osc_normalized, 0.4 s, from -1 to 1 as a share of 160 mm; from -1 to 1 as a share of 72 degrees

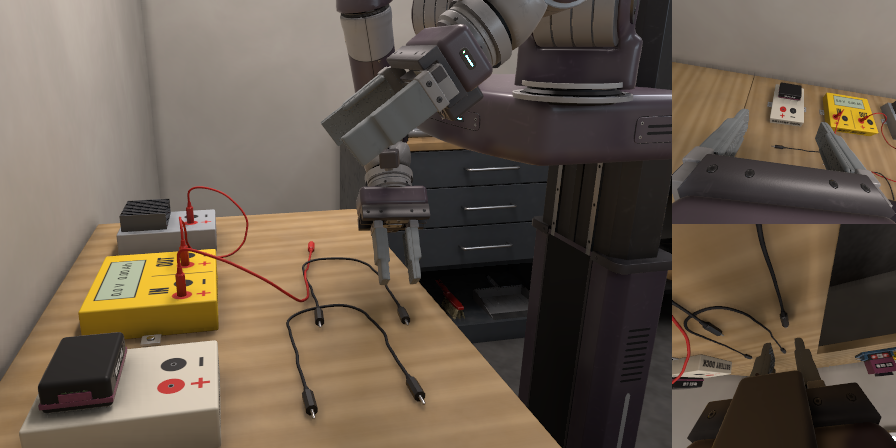R 233 106 913, 7 64 -77, -100 10 -2, 31. L 349 301 1136, 80 -1 -60, -3 -100 -1, 94. Base. Camera 467 794 1215, -20 -93 -30, -98 21 0

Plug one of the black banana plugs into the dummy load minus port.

[0.000, -0.001, -0.074, 0.002, 0.007, -0.009, 0.35, 0.000, 0.000, 0.000, 0.000, 0.000, 0.000, -1.00, 0.000, 0.000, 0.000]
